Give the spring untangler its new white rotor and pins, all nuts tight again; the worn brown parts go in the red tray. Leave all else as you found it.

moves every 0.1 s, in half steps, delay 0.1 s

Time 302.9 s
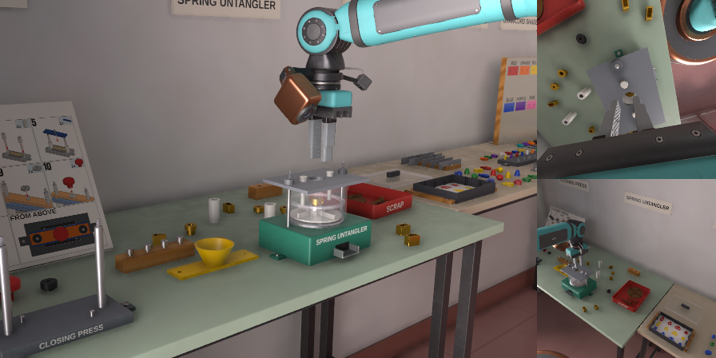C514 R524562535500600500554500416024

R362502411500604500540
R360514408500612502530
R360526408500618502500
R366546412500618502500
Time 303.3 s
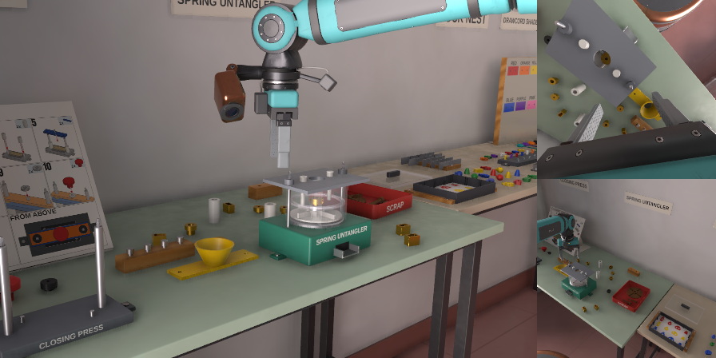C514 R506562524501600500512500401086

R373566416500616502500
R390592428500608502500
R410612440500596502500
R440612460500576502500
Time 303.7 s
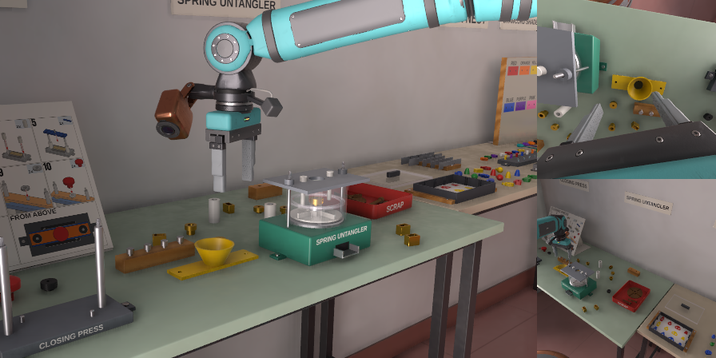C514 R485572510501600500448500414086

R465600475500554502500
R487566488500532502500
hold
hold
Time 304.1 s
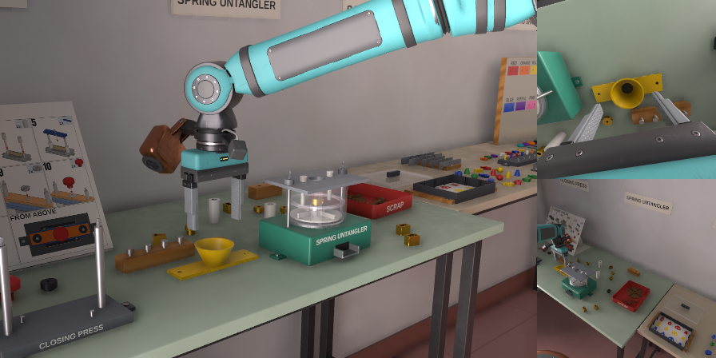C514 R479587506500600500426500433086

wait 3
R502498500
hold
hold
R503498503
hold
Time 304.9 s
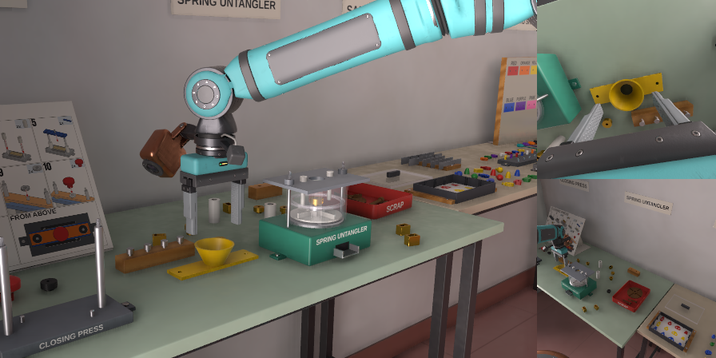C514 R478588506500600500425500434086

hold
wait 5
R502514499
R500534498
R500558498
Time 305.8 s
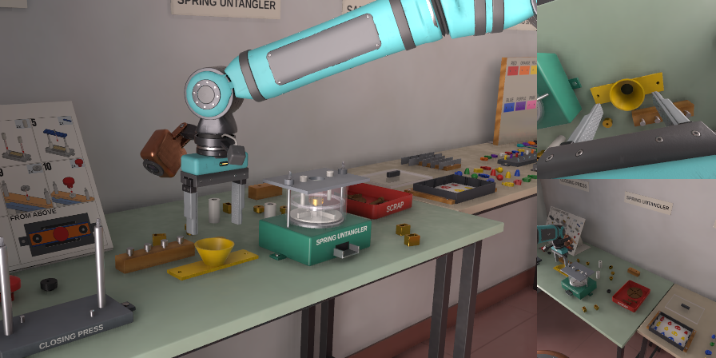C514 R479588506500600500425500434086

R500570500
R502556500
R502536500
hold
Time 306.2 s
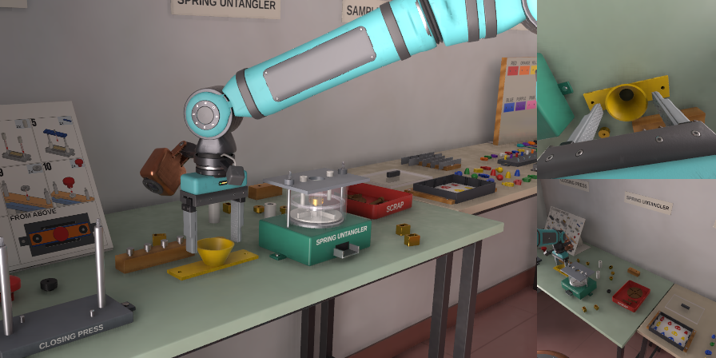C514 R478598506500600500425500434086

hold
hold
hold
R502496500500500500475
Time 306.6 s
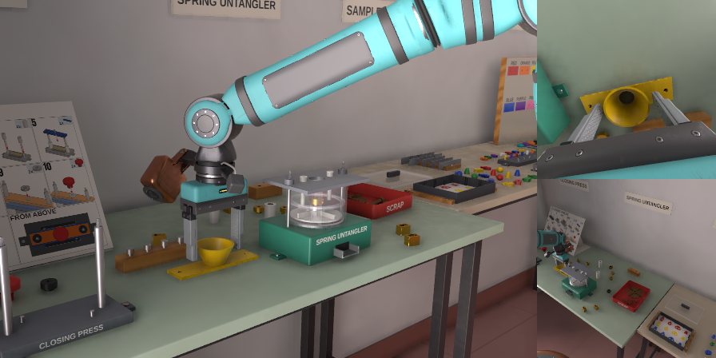C514 R478600506500600500425500434086

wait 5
R502498499
hold
R503498497
hold
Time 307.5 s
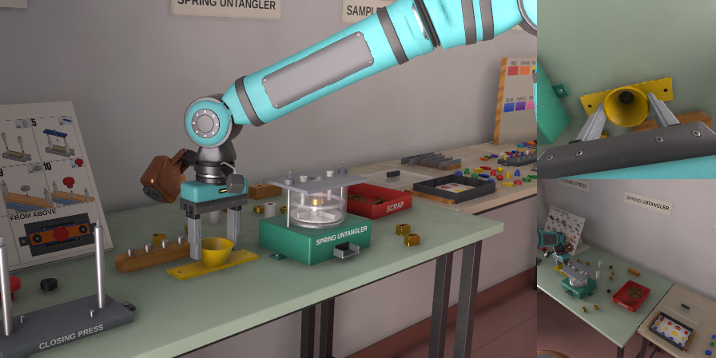C514 R478600506500600500425500434069

hold
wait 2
R502486500
R502468500
R504434501
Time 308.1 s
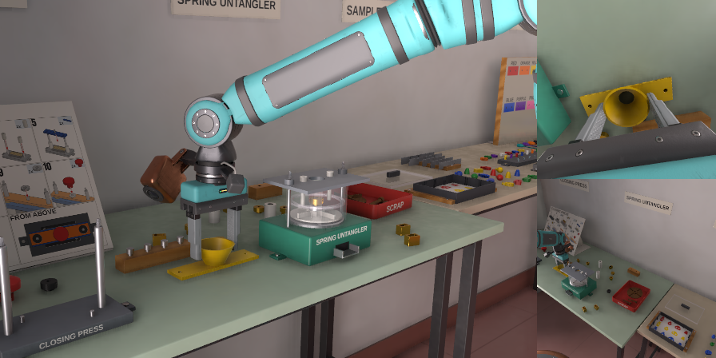C514 R478600506500600500425500434069

R506400501
R510370502
R515354506
R524346512
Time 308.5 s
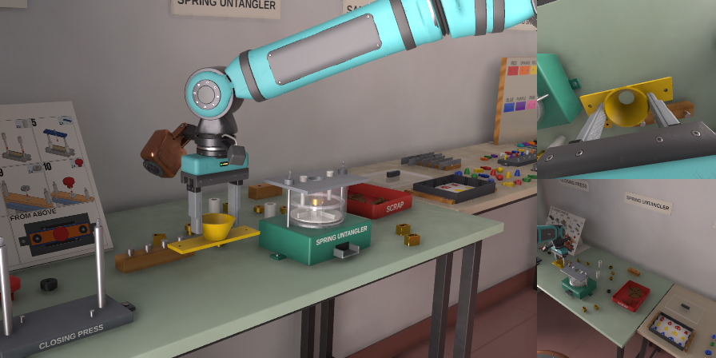C514 R479585506500600500425500434069

R536348520
R556362531
R578384543
R601420557
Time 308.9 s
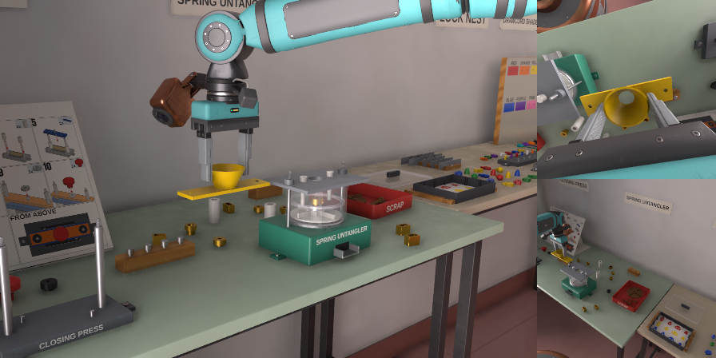C514 R484564509500600500425500434069

R619452568
R629478575
R637492577
R637498577
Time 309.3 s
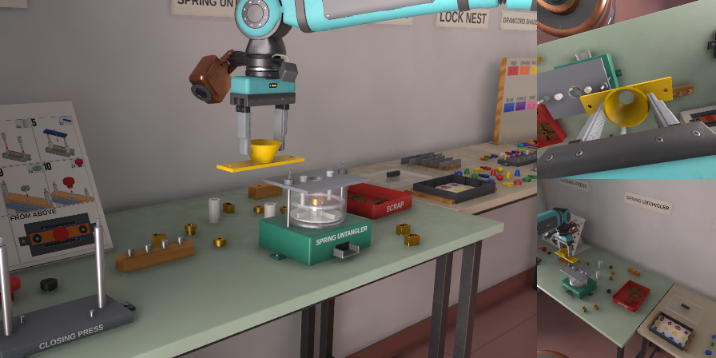C514 R501556519500600499425499434069

R634504574
R614510564
R588516550
R556514531
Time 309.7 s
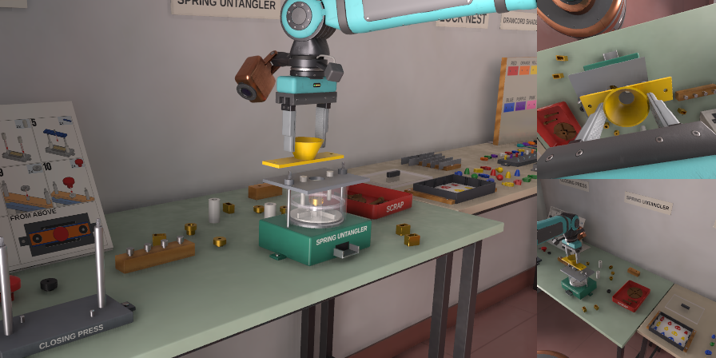C514 R520557530499600499425499434069

R531510516
hold
hold
hold
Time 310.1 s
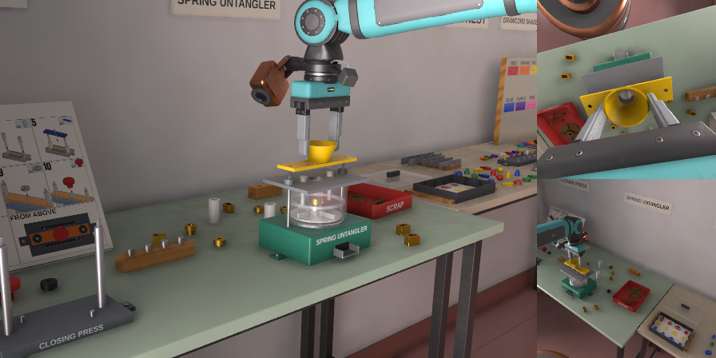C514 R525559533500600500425500434069

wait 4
R500498500
R500502502
R500504502
R500508502
R500510500
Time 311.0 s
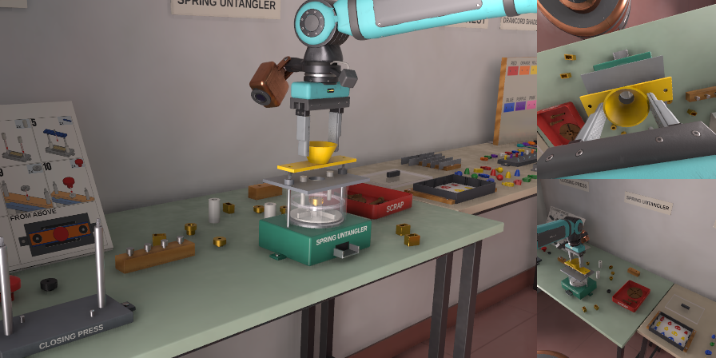C514 R525559533500600500425500434069

R500512500
R502512499
R502512499
R502510499
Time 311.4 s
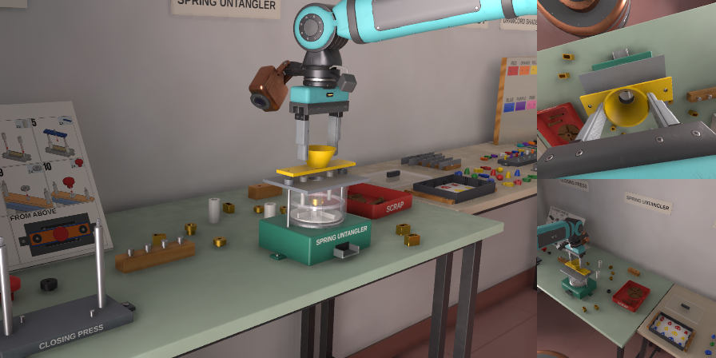C514 R524561533500600500425500434069

R502510499
R502508499
hold
hold
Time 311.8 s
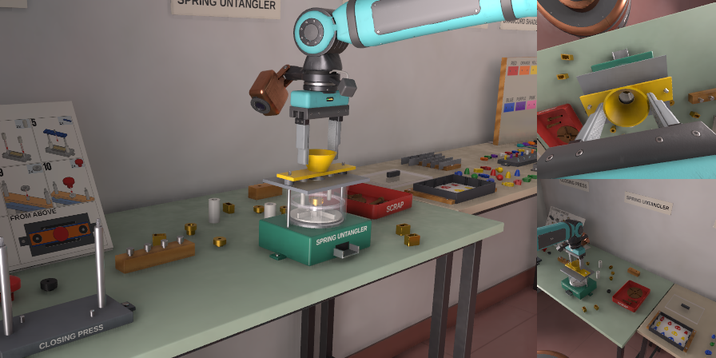C514 R525563533500600500425500434069

hold
R500498500500500500517
hold
hold
hold
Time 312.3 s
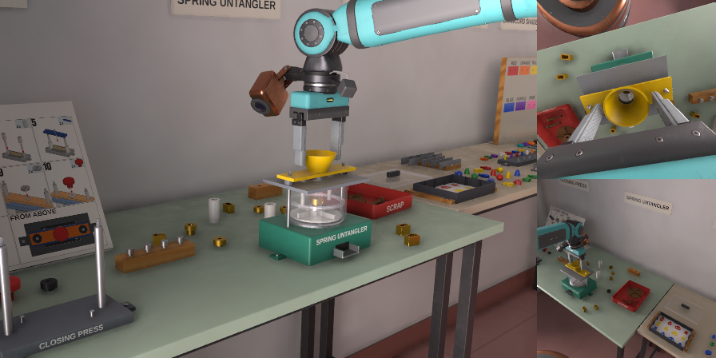C514 R525563533500600500425500434084

R502498499
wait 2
R502468499
R498440500502498500500
R480428499502490500500
R455440499500476500500
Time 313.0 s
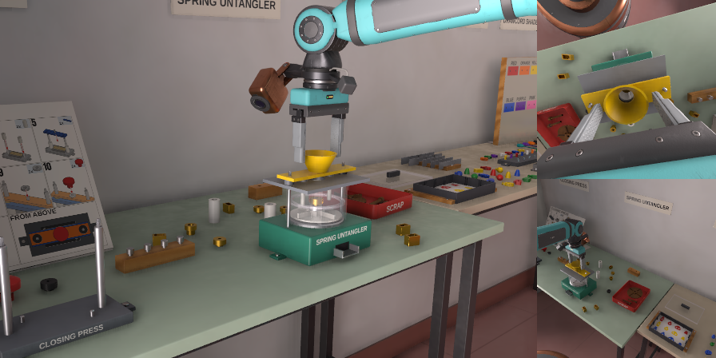C514 R524562533500600500425500434086

R416468499500454500500
R383492499500432500460
R361516495500412500460
R355536496500398500461
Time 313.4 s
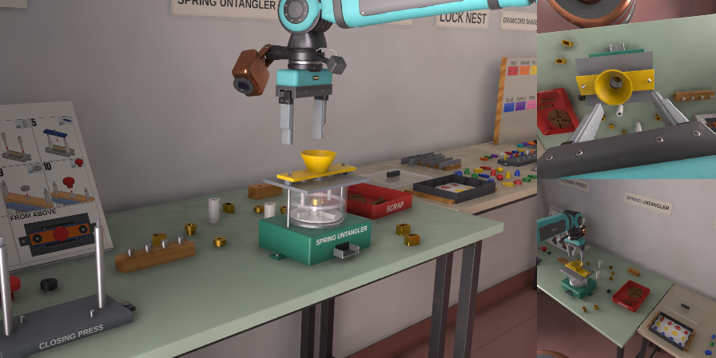C514 R515554533500600500438500421073

R359558495500386500500
R369580495500380502500
R387602496498380501500
R408622497498382501500
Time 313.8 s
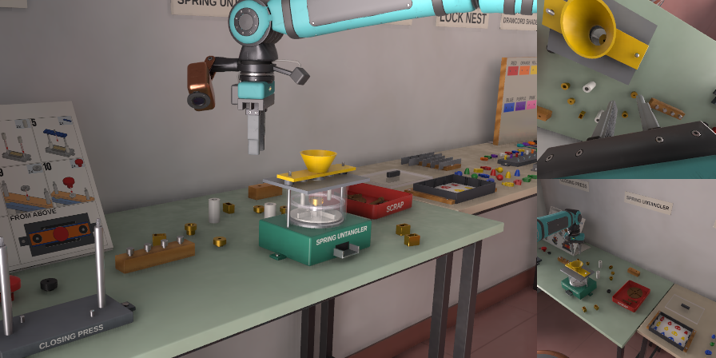C514 R493561533500600501489501401034

R432636499500392500500
R452640500500404502500
R473624499500424502500
R486600498500446502500
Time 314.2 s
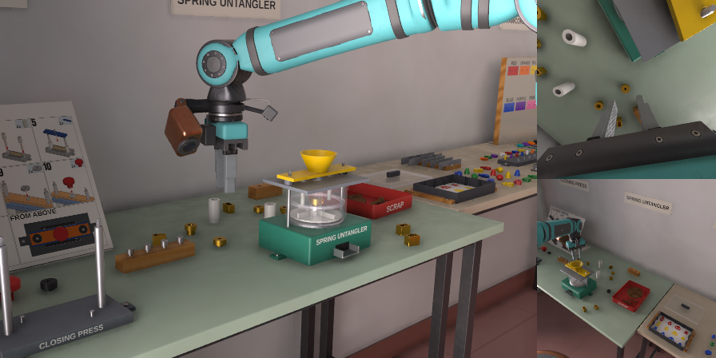C514 R481580532501600500546500411034

R496564499500468500500
R500534500500484500500
hold
hold
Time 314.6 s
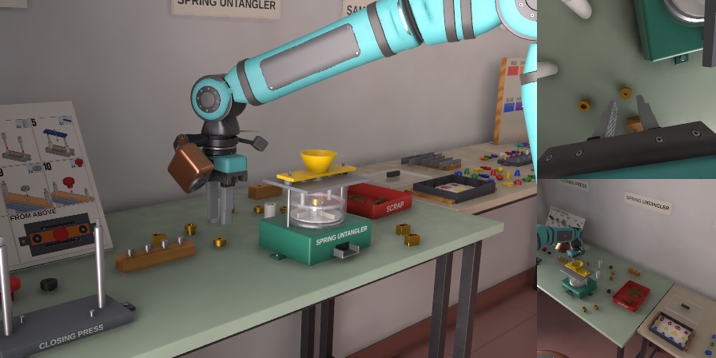C514 R479593532500600500565500424034

hold
hold
hold
hold
R502496500
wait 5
R504518501
R503540503
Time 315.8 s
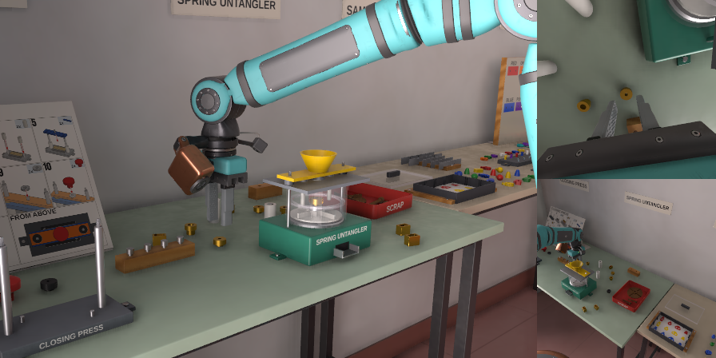C514 R478594532500600500566500425034

R503560503
R504566501
R502550500
hold
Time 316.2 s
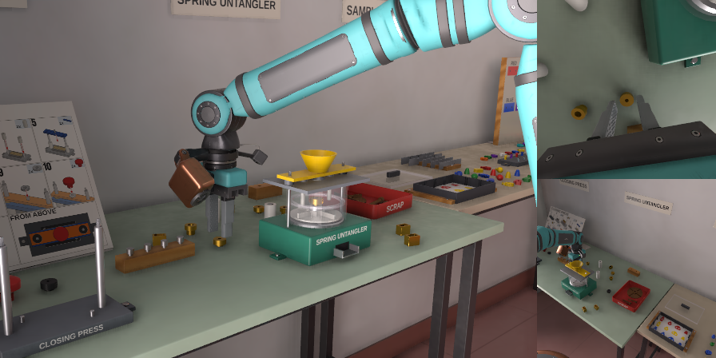C514 R479601533500600500566500425034

hold
hold
hold
R502498499500500500483
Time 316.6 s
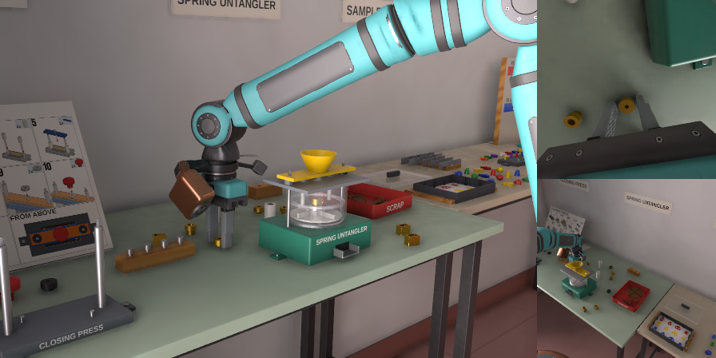C514 R479605533500600500566500425034

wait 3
R502498500
hold
R502498500500500502490
hold
hold
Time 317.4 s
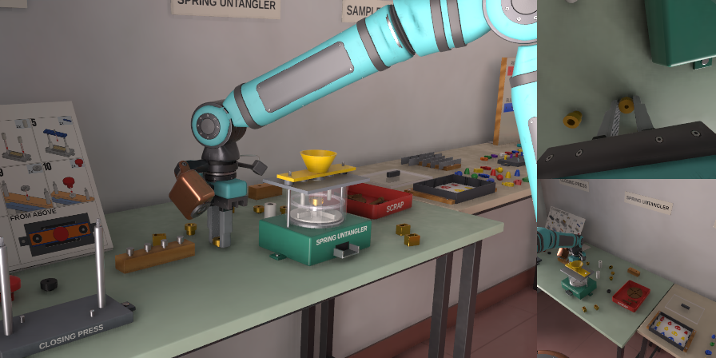C514 R479605533500600500566500425024

R502498500500500500500
hold
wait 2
R502486500
R502470499500496500500
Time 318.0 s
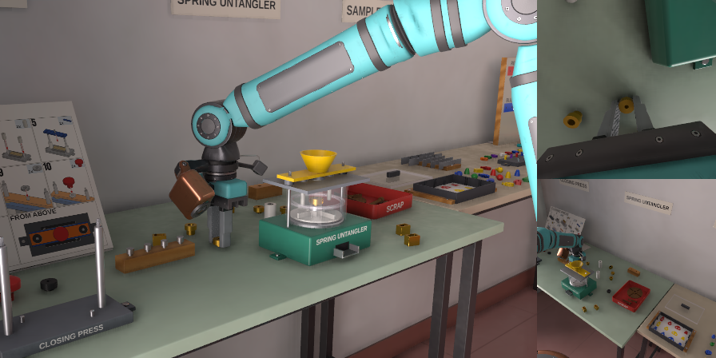C514 R479605533500600500566500425024

R504432499500476500500
R509396498500448500500
R516366496500416500500
R525350492500390500500
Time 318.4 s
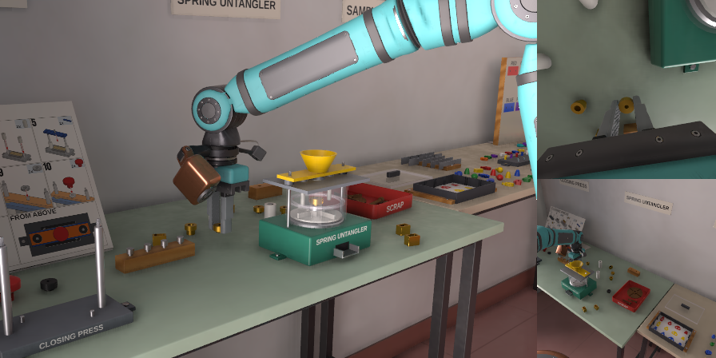C514 R479598533500600500572500431024

R539350485500370500500
R554356481500358500500
R577372472500352500500
R600392466500352500500
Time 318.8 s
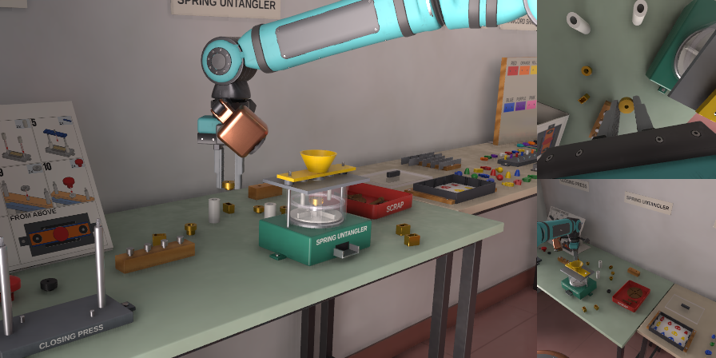C514 R484574531500600500600500495024

R621422457500360500500
R632452453500372500500
R620484459500398498500
R597506467500426498500
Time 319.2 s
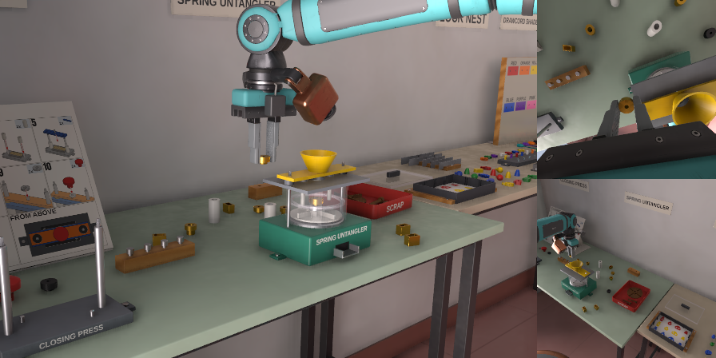C514 R501562524499600500579501562024

R561512479500456498500
hold
R514502495
hold
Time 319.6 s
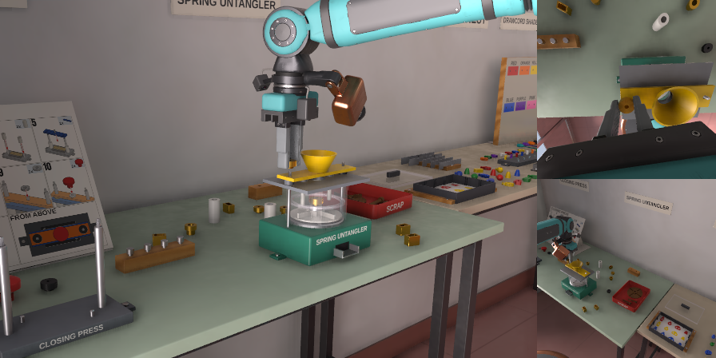C514 R511563521500600500561500579024

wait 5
R502500499
R502504499
R502508499
R502512500
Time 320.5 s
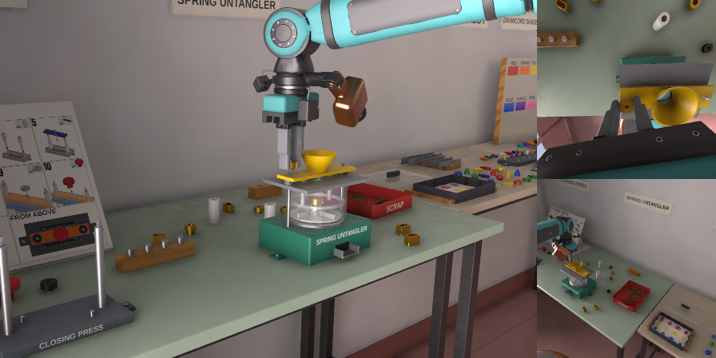C514 R511564521500600500560500580024

R502510500
hold
R502502499
hold
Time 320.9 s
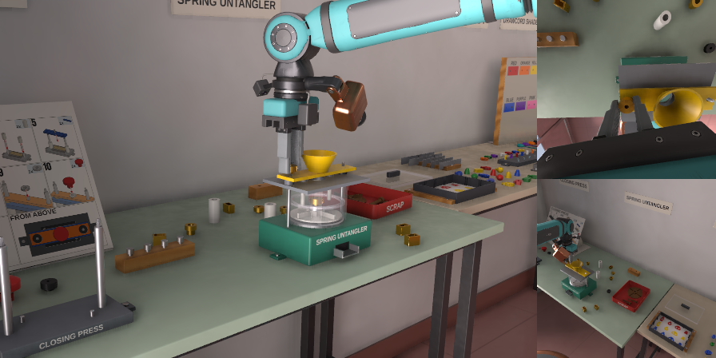C514 R511566521500600500560500580024

hold
R502500499
R502500499500506500504
R502500499500546500500
R502500499500590500500
R502500499500630500500
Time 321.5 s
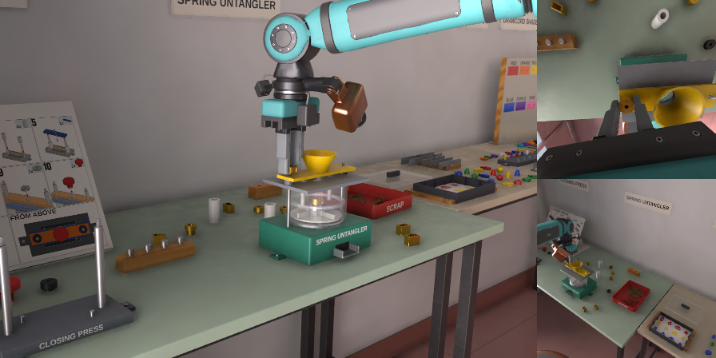C514 R511566521500600500563500577024

R502500499500650500500
R502500499500658500500
R502500499500660500500
R502500499500662500500
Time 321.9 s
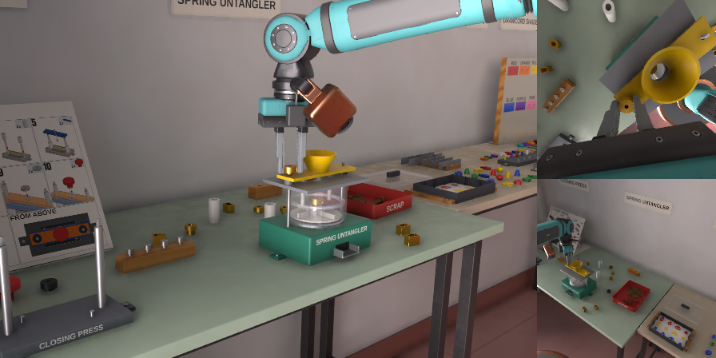C514 R511566521500600500600500509024

R502500499500662500500
R502500499500662500500
R502500499500662500500
R502500499500662500500
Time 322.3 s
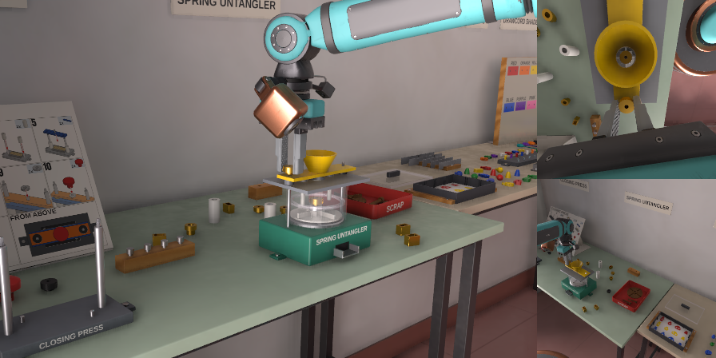C514 R511566521500600500574500432024

R502500499500662500500
R502500499500662500500
R502500500500662500500
R502500500500662500500
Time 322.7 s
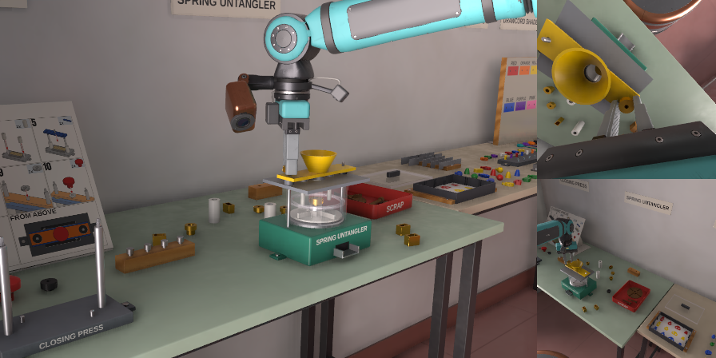C514 R511566521500600500510500400024

R502500500500662500500
R502500500500662500500
R502500500500662500500
R502500500502662500500
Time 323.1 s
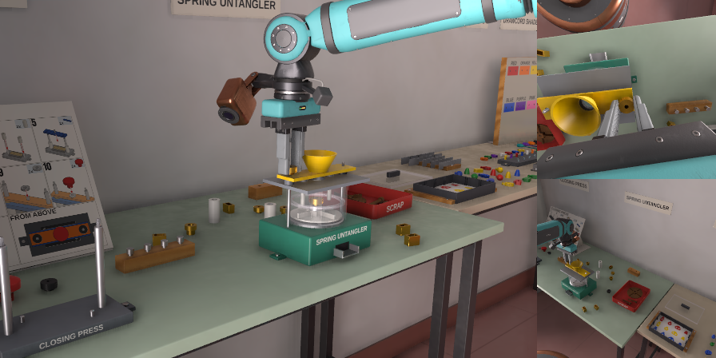C514 R511566521500600500433500426024

R502500500502662500500
R502500500500662500500
R502500500500662500500
R502500500500662498500
